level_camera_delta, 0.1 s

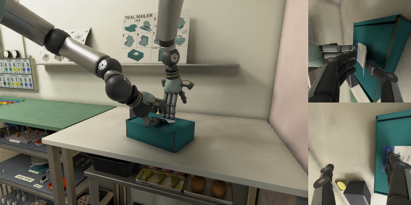R 104 200 806, 17 96 22, -58 28 -76, 126, tips 0 -76 145, 23 74 147, 0 74 147, -23 74 147. L 16 199 683, 51 54 67, -33 84 -43, 20, tips 0 22 145, 23 -16 146, 0 -16 147, -23 -16 146. Base. Camera 315, 0 21 98, 100 0 0

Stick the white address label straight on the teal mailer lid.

R500509499503500498499t500500500i500500500m500499500r500499500 L499501498500500500496t500496500i500501500m500500500r500500500
